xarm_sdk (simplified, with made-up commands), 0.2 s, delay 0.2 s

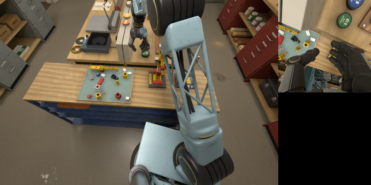R 716 431 1071, -2 1 -100, 54 -84 -1, 33, tips 0 -29 176, 30 27 178, 0 27 178, -30 27 178. Base. Camera 3 222 1701, 47 13 -87, 28 -96 0
arm.set_servo_cartesian([716.5, 431.4, 1070.9, -179.2, 0.6, 32.7])
arm.set_gripper_position(185)
arm.move_thumb(0.0, -29.1, 175.6)
arm.move_index(30.3, 27.2, 177.8)
arm.move_middle(0.0, 27.3, 177.7)
arm.move_ring(-30.3, 27.4, 177.6)
base.move(0.0, 0.0, 0.0)

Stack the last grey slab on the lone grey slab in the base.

arm.set_servo_cartesian([648.7, 531.6, 1044.6, -179.6, 0.2, 36.0])
arm.set_gripper_position(188)
arm.move_thumb(0.0, -29.3, 175.7)
arm.move_index(30.3, 27.7, 177.9)
arm.move_middle(0.0, 27.9, 177.8)
arm.move_ring(-30.3, 28.0, 177.8)
